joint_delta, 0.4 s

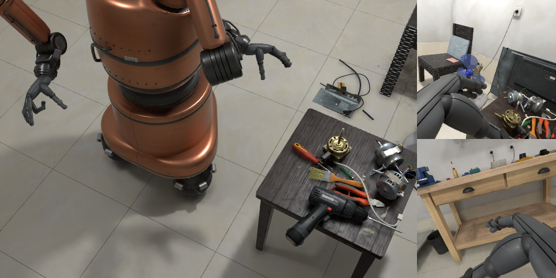R joints 9 74 -2 120 -23 -78 47, 481 -36 340, 42 79 -45, 89 -45 4, 81, tips 13 -11 103, 20 89 104, 5 90 105, -8 33 59. L joints 48 96 -30 137 45 -100 132, -13 448 293, 41 76 -50, 88 -48 -2, 81, tips 13 10 103, 18 -89 104, 3 -90 105, -11 -90 102. Torso joints 117. Camera 1039 821 1460, -50 -30 -81, -48 88 -2

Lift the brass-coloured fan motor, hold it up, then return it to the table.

R499495501503502502500500t500500500i500500500m500500500r500500496 L499497499506499499501500 T485
